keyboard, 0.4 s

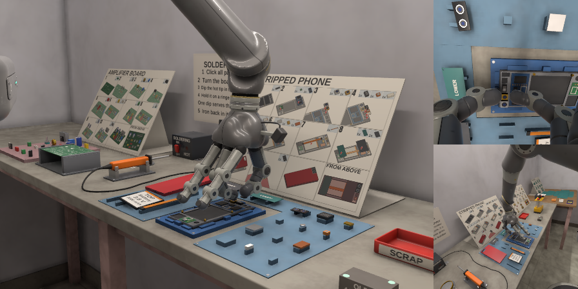R 44 280 899, -6 100 -5, -73 -7 -67, 12, tips 0 -19 158, 30 125 157, 0 16 161, -30 121 161. Base. Camera 308, 0 19 98, 100 0 0

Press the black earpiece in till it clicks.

> a12 f11 s11 k1 j1 ring 0 1 0
